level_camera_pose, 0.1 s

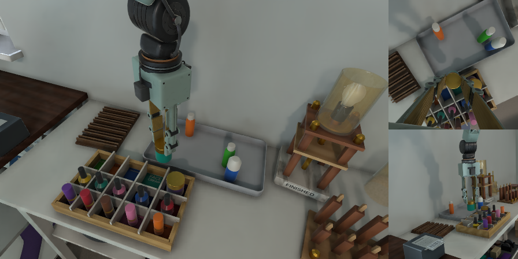R -49 453 448, 2 100 3, 63 1 -78, 50. Base. Camera 589, 6 67 74, 100 -9 0
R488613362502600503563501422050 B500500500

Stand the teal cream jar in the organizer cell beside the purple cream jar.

R483612351500600500552500415040
